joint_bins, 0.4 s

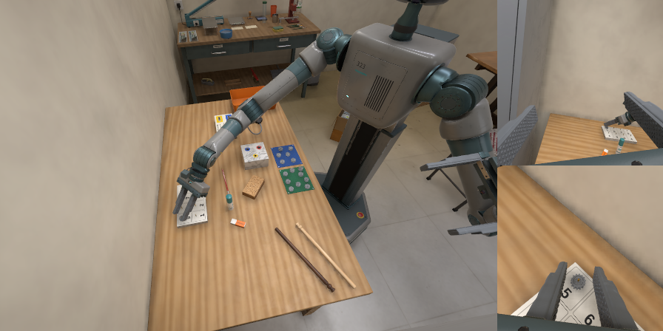R joints 52 19 -46 61 -146 51 15, 903 -186 56, 68 17 -71, 24 -97 0, 39. L joints -1 42 51 144 -90 69 18, 457 379 452, 86 -50 -7, -45 -82 35, 128. Torso joints 738. Base. Camera 932 338 864, -38 -53 -76, -80 61 -2

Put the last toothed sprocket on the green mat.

127 126 127 121 128 122 126 77 128 128 128 128 128 128 128 255 128 128 128 128
